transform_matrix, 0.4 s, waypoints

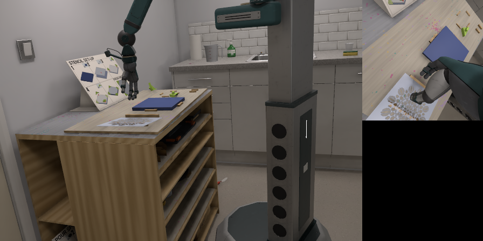R 482 387 968, -21 56 -80, 28 -75 -60, 55, tips 15 12 124, 21 82 125, 4 82 125. Base. Camera -606 1274 1227, 64 -72 -28, -76 -64 -9
matrix: 0.935 0.283 -0.214 0.482 0.354 -0.747 0.562 0.387 -0.001 -0.601 -0.799 0.968; gripper: 0.055; thumb: 0.015 0.012 0.124; index: 0.021 0.082 0.125; middle: 0.004 0.082 0.125
base: 0.000 0.000 0.000

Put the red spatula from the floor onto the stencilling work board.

matrix: 0.930 0.298 -0.216 0.481 0.368 -0.743 0.559 0.388 0.006 -0.600 -0.800 0.968; index: 0.021 0.081 0.125
base: 0.000 0.000 -0.071
